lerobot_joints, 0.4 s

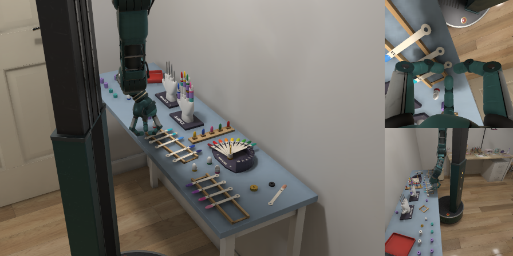R joints -111 16 58 -31 -99 -51, 17 324 813, 0 0 -100, -96 27 0, 20, tips 0 -19 137, 16 9 136, -16 9 136. Torso joints 837. Base. Camera 444 -1397 1870, -12 85 -50, 99 13 -1
{"j1.pos": -110.9, "j2.pos": 15.8, "j3.pos": 57.5, "j4.pos": -31.3, "j5.pos": -98.6, "j6.pos": -51.0, "grip.pos": 14, "thumb_x.pos": 0.0, "thumb_y.pos": -18.7, "thumb_z.pos": 136.5, "index_x.pos": 15.8, "index_y.pos": 9.1, "index_z.pos": 136.2, "middle_x.pos": -15.7, "middle_y.pos": 9.0, "middle_z.pos": 136.3, "t1.pos": 837.1, "forward.pos": 0.0, "left.pos": 0.0, "turn_left.pos": 0.0}

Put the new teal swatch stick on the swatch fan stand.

{"j1.pos": -111.1, "j2.pos": 16.7, "j3.pos": 56.3, "j4.pos": -31.2, "j5.pos": -98.4, "j6.pos": -50.6, "grip.pos": 14, "thumb_x.pos": 0.0, "thumb_y.pos": -18.8, "thumb_z.pos": 136.4, "index_x.pos": 15.5, "index_y.pos": 8.6, "index_z.pos": 136.0, "middle_x.pos": -15.8, "middle_y.pos": 9.0, "middle_z.pos": 136.3, "t1.pos": 837.1, "forward.pos": -0.2, "left.pos": 0.0, "turn_left.pos": 0.0}
